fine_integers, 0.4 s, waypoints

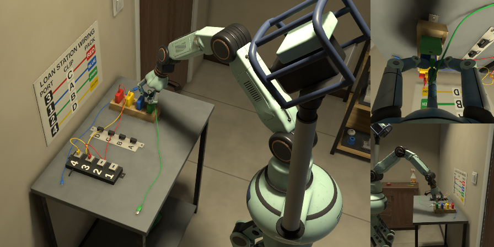R 588 -213 107, 33 6 -94, 33 93 17, 10, tips 0 -14 133, 11 8 133, -10 6 131. Base. Camera -17 1138 1435, 22 -68 -70, -93 -36 5
58754,-21280,10744,5123,27679,1727,982,0,-1387,13264,1067,782,13306,-1001,592,13118,0,0,0

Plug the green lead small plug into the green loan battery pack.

58680,-21427,10345,4927,26806,1946,595,0,-1116,13077,867,490,13152,-979,583,13101,0,0,0
